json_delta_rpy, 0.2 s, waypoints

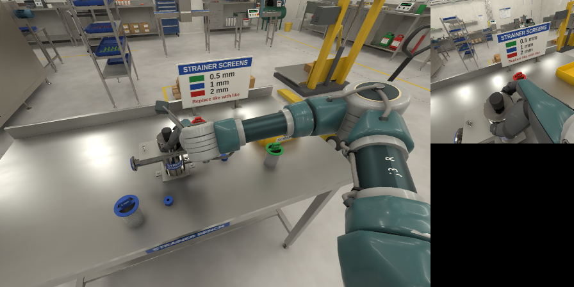R 572 -21 147, 41 59 -70, 82 -57 0, 63, tips 15 8 124, 23 86 125, 6 86 125, -10 41 62, -21 39 56. Base. Camera 133 -29 515, 70 -23 -68, -31 -95 0

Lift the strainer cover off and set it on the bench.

{"arm": {"position": {"x": 1.8, "y": -1.1, "z": 22.2}, "rotation": {"roll": 0.0, "pitch": -0.2, "yaw": -0.1}, "grip": 0.50, "thumb": {"thumb_x": 3.4, "thumb_y": 44.4, "thumb_z": -11.1}, "index": {"index_x": -1.6, "index_y": -22.9, "index_z": -3.0}, "middle": {"middle_x": -0.9, "middle_y": -22.9, "middle_z": -5.0}, "ring": {"ring_x": 0.0, "ring_y": 0.0, "ring_z": -3.0}, "little": {"little_x": 0.9, "little_y": -0.3, "little_z": -1.4}}, "base": {"forward": 0.1, "left": -0.1, "turn_left": 0.0}}
